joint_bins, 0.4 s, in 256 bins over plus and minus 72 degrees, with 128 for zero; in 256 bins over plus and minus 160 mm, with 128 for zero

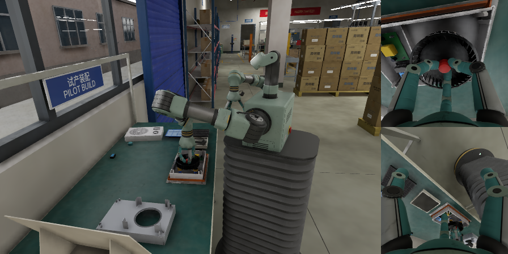R joints 103 75 -82 133 -119 128 65, 325 -344 1044, 1 1 -100, -63 78 0, 142, tips 0 -82 147, 71 41 146, -71 41 146. L joints 111 25 -128 120 -104 65 -155, 409 119 895, 0 0 -100, -71 70 0, 19, tips 0 16 145, 10 -14 145, -19 -2 145. Torso joints 358. Base. Camera -199 1107 1545, 48 -80 -36, -87 -50 -3

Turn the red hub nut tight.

128 128 128 128 128 128 128 255 128 128 128 128 128 128 128 128 128 128 128 128 128 128 128 128 47 129 146 136 142 107 140 100 124 142 128 128 128 128
